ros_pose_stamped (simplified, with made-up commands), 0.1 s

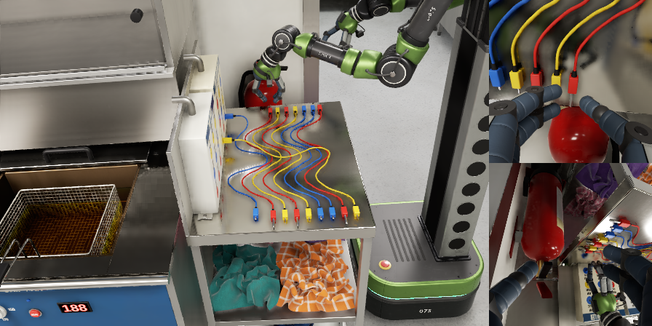R 346 -209 142, 62 29 -73, -42 91 0, 71, tips 0 -45 145, 12 44 147, -12 44 147. L 568 -31 68, -4 -15 -99, 100 -3 -3, 20, tips 0 19 146, 12 -18 146, -12 -18 147. Base. Camera 580 1410 878, 6 -80 -60, -100 0 -9
right_pose: {position: {x: 0.3456, y: -0.2088, z: 0.1423}, orientation: {x: -0.200, y: 0.908, z: 0.079, w: 0.358}}
right_gripper: {position: 0.0714}
right_thumb: {thumb_x: 0.0000, thumb_y: -0.0450, thumb_z: 0.1455}
right_index: {index_x: 0.0115, index_y: 0.0436, index_z: 0.1468}
right_middle: {middle_x: -0.0115, middle_y: 0.0436, middle_z: 0.1468}
left_pose: {position: {x: 0.5682, y: -0.0305, z: 0.0679}, orientation: {x: 0.713, y: 0.696, z: -0.067, w: 0.042}}
left_gripper: {position: 0.0195}
left_thumb: {thumb_x: 0.0000, thumb_y: 0.0188, thumb_z: 0.1458}
left_index: {index_x: 0.0115, index_y: -0.0178, index_z: 0.1462}
left_middle: {middle_x: -0.0115, middle_y: -0.0179, middle_z: 0.1465}
base: {forward: 0.0000, left: 0.0000, turn_left: 0.000}

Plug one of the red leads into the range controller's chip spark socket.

right_pose: {position: {x: 0.3456, y: -0.2089, z: 0.1423}, orientation: {x: -0.200, y: 0.908, z: 0.079, w: 0.359}}
right_gripper: {position: 0.0719}
right_index: {index_x: 0.0115, index_y: 0.0439, index_z: 0.1469}
right_middle: {middle_x: -0.0115, middle_y: 0.0439, middle_z: 0.1469}
left_pose: {position: {x: 0.5698, y: -0.0303, z: 0.0561}, orientation: {x: 0.713, y: 0.696, z: -0.067, w: 0.041}}
left_gripper: {position: 0.0197}
left_thumb: {thumb_x: 0.0000, thumb_y: 0.0187, thumb_z: 0.1458}
left_index: {index_x: 0.0115, index_y: -0.0180, index_z: 0.1465}
left_middle: {middle_x: -0.0115, middle_y: -0.0178, middle_z: 0.1464}
base: {forward: 0.0001, left: 0.0000, turn_left: 0.000}
